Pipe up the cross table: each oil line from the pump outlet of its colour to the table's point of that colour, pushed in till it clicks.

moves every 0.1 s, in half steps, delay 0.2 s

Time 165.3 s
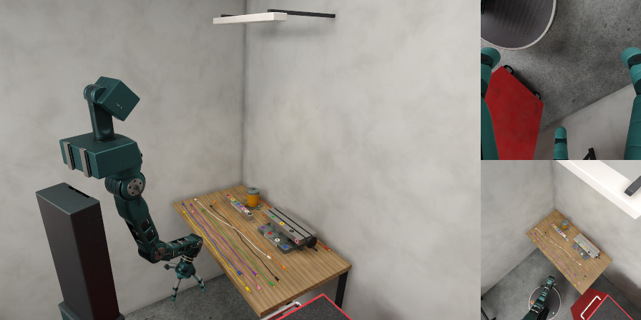C522 R441788531500600500558500582148t500416653i573542653m427542653e416703496

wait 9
R501498502502498499500
R502490506505492496500t500506500i495497500m505497500
R505484509508482491500t500512500i490494500m510494500
R505480509509468488500t500511500i490494500m510494500
R501476507507458487500t500509500i491495500m509495500
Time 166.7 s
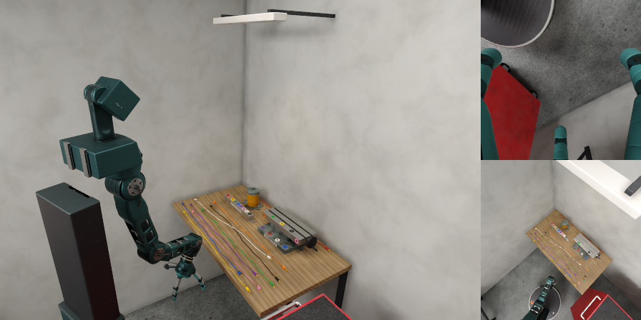C522 R441786532503600503552495585139t500422653i567539653m433539653e414704494

R499474511506454488500t500506500i491495500m509495500
R504472518505452486500t500505500i491495500m509495500
R507466528505452486500t500505500i491495500m509495500
R507462532502454486500t500507500i491495500m509495500
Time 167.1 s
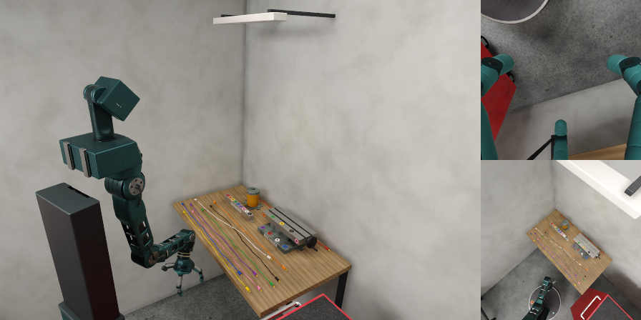C522 R442780535510599510521488597114t500433653i556532653m444532653e410705489

R507458538502454486500t500508500i490494500m510494500
R506454541502454486500t500508500i490494500m510494500
R505450542500452484500t500508499i490494498m510494498
R502446544500452484500t500508500i490494493m510494493
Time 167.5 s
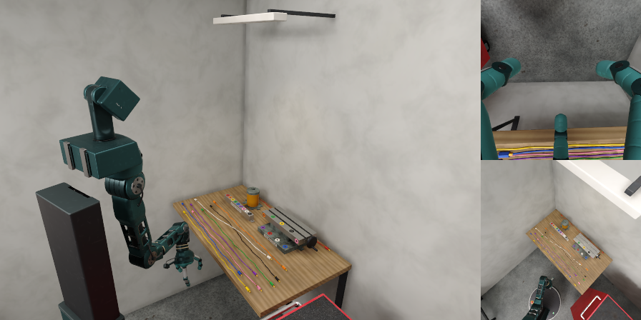C522 R444771543515597516485486598090t500442653i544526653m456526653e408705489

R499442544499454486500t500508500i490494489m510494489
R497438545499454486500t500510499i489494486m511494486
R496436546498454484500t500512493i490494490m510494490
R496436546498454484500t500512489i491495495m509495495
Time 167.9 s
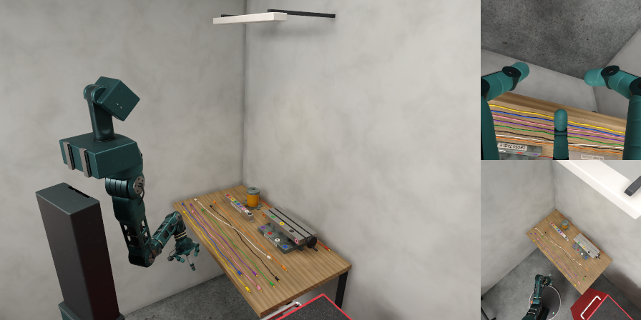C522 R444759552519596522451490587062t500452652i530518642m470518642e407705491

R496436546496454485500t500512486i492495498m508495498
R493436546495454484500t500511490i495497499m505497499
R491436547496454482500t500509495i495497500m505497500
R490438546496454482500t500506499
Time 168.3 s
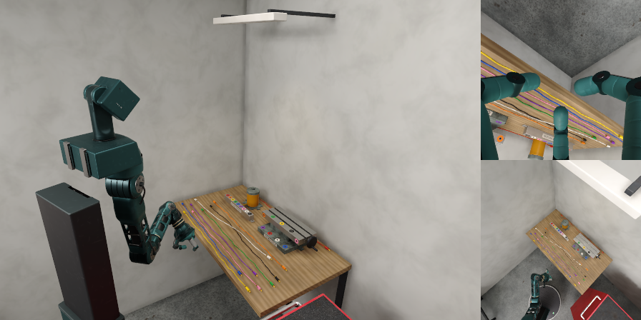C522 R442745562522594526424500565036t500469638i520512636m480512636e407704495

R490446546496454482500t500505500i498499500m502499500
R491458540498458484500t500504500
R494488528499470488500t500503499i499500499m501500499
R497518515498484494500t500505497i494497496m506497496
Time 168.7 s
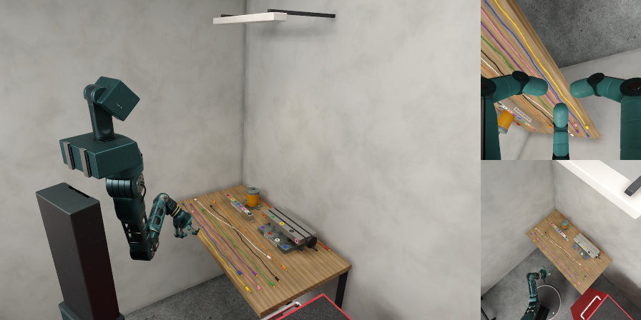C522 R440733572524592532408512537027t500476637i518510636m482510636e406703498

R498522504t500502500i500500501m500500501
Rt500503499i496498498m504498498
R500502500503500500500t500500502i503502502m497502502
Rt500500501
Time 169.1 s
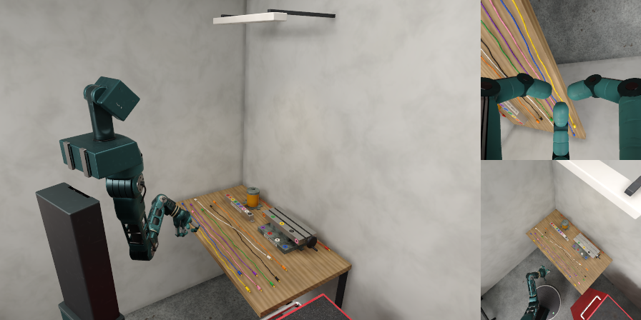C522 R440736574524591532406515530020t500480636i515509635m485509635e406704497

R500500500500500500500
hold
B505500506
B514500517
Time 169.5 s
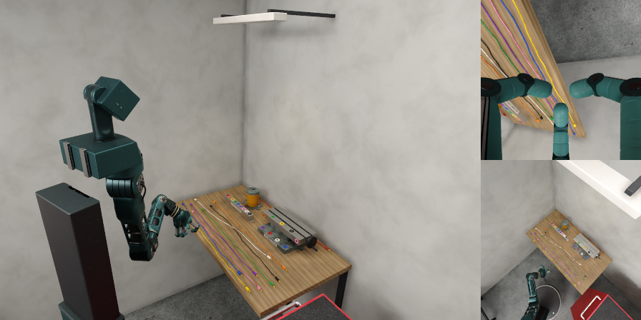C522 R440736574524591533406515530024t500480636i518510636m482510636e406704497

B524501530
R502504506 B533501542
B542502551
B549503560
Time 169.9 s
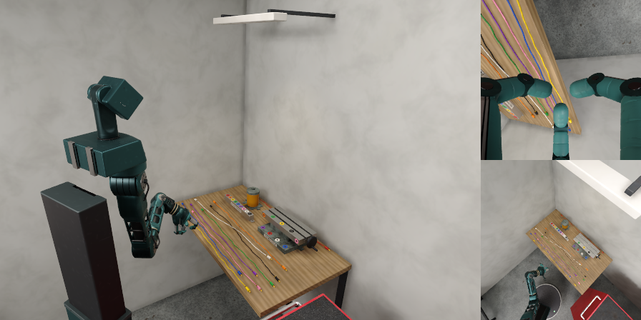C522 R436735584522591535404515522024t500480636i518510636m482510636e408704505

R498502504 B555503568
B560504572
B563504576
B564505579
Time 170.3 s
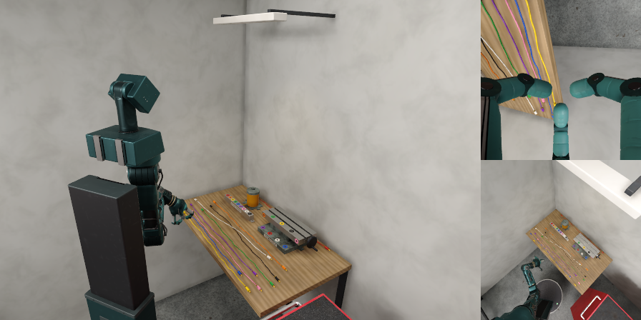C522 R423736611515591539401514503024t500480636i518510636m482510636e411704527

B564505579
B562505576
B559504570
B555504565
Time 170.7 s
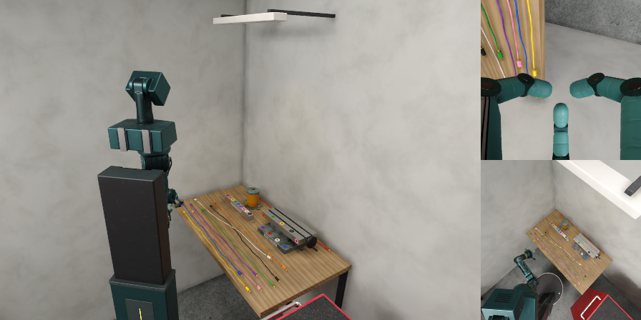C522 R401736638505591541403514480024t500480636i518510636m482510636e408704553

B549503559
B541503549
R500498497 B532502538
B523501526
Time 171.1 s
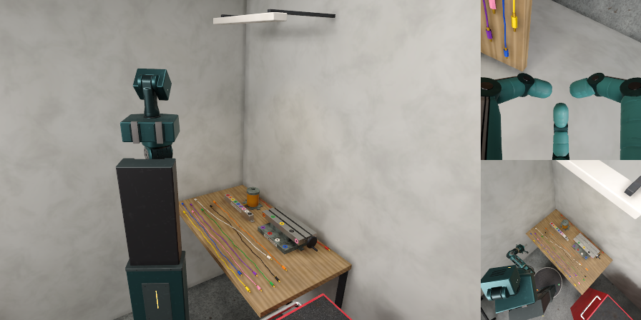C522 R379736655498591541408515463024t500480636i518510636m482510636e402704573

R503496495 B513501515
B505501505
B504501495
B509501485
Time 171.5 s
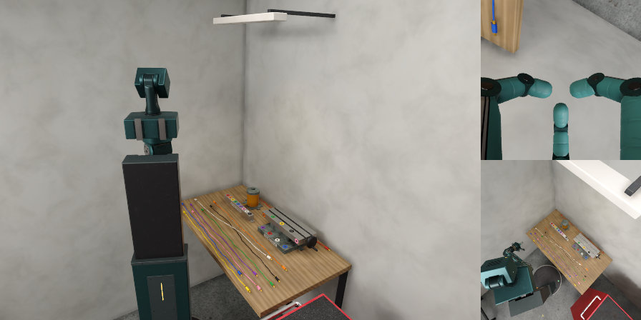C522 R373736660496591541410515458024t500480636i518510636m482510636e400704579

B515501474
R501504507 B521500462
R502504509 B527500451
B532499442
